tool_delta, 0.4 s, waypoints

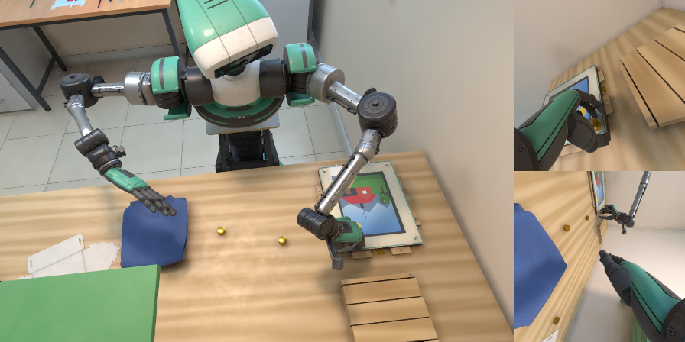R -366 732 368, -5 64 -76, 100 -1 -8, 29, tips 55 104 74, 26 142 99, 5 153 102, -18 145 97, -40 123 85. L 197 880 324, 0 100 -5, -96 -1 -28, 38, tips 15 -19 124, 24 -74 125, 3 -70 124, -10 -40 66, -22 -39 60. Base. Camera 922, -5 82 57, 100 6 0

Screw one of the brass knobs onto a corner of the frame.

R500500500500500500499t500500500i500502497m500500500r500499500l500501499 L501501476499500501502t500500500i500500500m502497501r500500500l500500500 B500500500
